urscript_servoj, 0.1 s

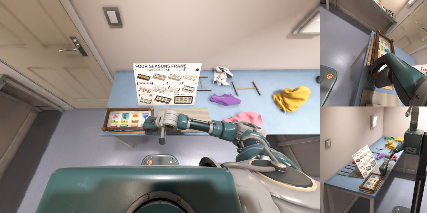R joints 32 38 -79 118 40 -50 -1, 300 57 832, -2 1 -100, 22 98 1, 16, tips 15 31 125, 24 62 126, 5 61 125, -10 40 66, -22 39 59. Torso joints 794. Base. Head 0 62. Camera 116 -2 1496, 47 0 -88, 0 -100 0
servoj([0.5505, 0.6562, -1.3755, 2.0585, 0.6948, -0.8766, -0.0119])
rq_move(213)
set_thumb([0.015, 0.031, 0.125])
set_index([0.024, 0.062, 0.126])
set_middle([0.005, 0.061, 0.125])
set_ring([-0.010, 0.040, 0.066])
set_little([-0.022, 0.039, 0.059])
set_torso([0.794])
set_base([0.000, 0.000, 0.0000])
set_head([0.0006, 1.0812])

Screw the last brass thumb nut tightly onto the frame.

servoj([0.5552, 0.6563, -1.3777, 2.0535, 0.6970, -0.8776, -0.0196])
rq_move(208)
set_thumb([0.015, 0.028, 0.125])
set_index([0.024, 0.065, 0.126])
set_middle([0.005, 0.064, 0.125])
set_ring([-0.009, 0.040, 0.065])
set_little([-0.021, 0.039, 0.059])
set_base([0.000, 0.000, 0.0003])
